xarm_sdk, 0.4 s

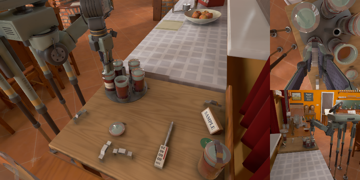R 517 18 139, 2 0 -100, 97 -25 1, 13. Base. Camera 888 -457 504, -34 67 -66, 91 40 -7
arm.set_servo_cartesian([517.5, 18.5, 138.9, 179.1, -0.3, 75.6])
arm.set_gripper_position(93)
base.move(0.0, 0.0, 0.0)

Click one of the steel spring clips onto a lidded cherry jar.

arm.set_servo_cartesian([517.4, 18.5, 136.9, 180.1, 0.3, 75.7])
arm.set_gripper_position(185)
base.move(-0.2, 0.1, 0.0)
